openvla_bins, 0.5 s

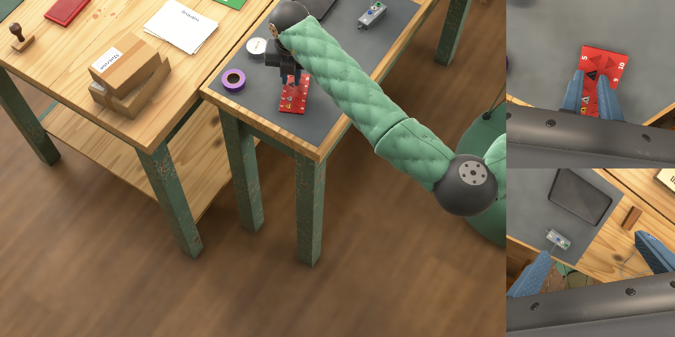R 186 -608 1548, 7 47 88, -18 -86 47, 110. L 91 -214 1615, 7 47 88, 98 12 -14, 19. Camera 1361, -7 -47 -88

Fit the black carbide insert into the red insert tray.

128 128 128 128 128 128 255 129 131 135 128 128 128 43
